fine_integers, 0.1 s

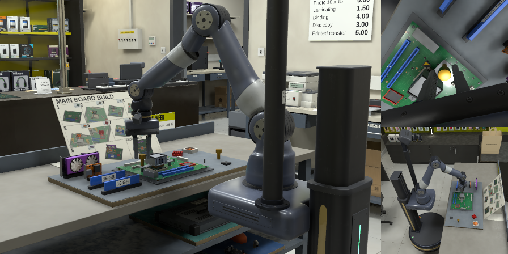R 495 138 93, 0 0 -100, 52 85 0, 31. Base. Camera -766 1138 469, 71 -69 -17, -70 -72 0
49514,13807,9346,-8463,-30235,-55,3055,0,0,0

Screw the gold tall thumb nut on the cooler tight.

49514,13809,9385,-1581,-31344,-35,3055,0,-3,-1
